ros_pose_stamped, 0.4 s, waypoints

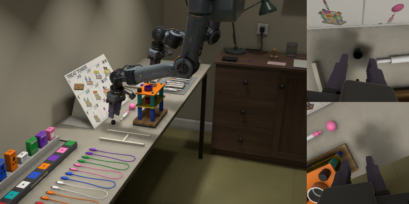R 357 -91 219, 16 -4 -99, -25 -97 0, 30. L 477 180 57, 17 -4 -99, -26 -97 0, 36. Base. Camera -352 2002 926, 30 -88 -37, -95 -32 0
right_pose: {position: {x: 0.3573, y: -0.0910, z: 0.2192}, orientation: {x: 0.989, y: -0.127, z: 0.080, w: 0.011}}
right_gripper: {position: 0.0297}
left_pose: {position: {x: 0.4774, y: 0.1805, z: 0.0573}, orientation: {x: 0.988, y: -0.131, z: 0.085, w: 0.011}}
left_gripper: {position: 0.0355}
base: {forward: 0.0000, left: 0.0000, turn_left: 0.000}

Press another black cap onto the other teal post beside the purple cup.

right_pose: {position: {x: 0.3574, y: -0.0911, z: 0.2193}, orientation: {x: 0.989, y: -0.127, z: 0.080, w: 0.011}}
left_pose: {position: {x: 0.4840, y: 0.1786, z: 0.0182}, orientation: {x: 0.988, y: -0.127, z: 0.085, w: 0.011}}
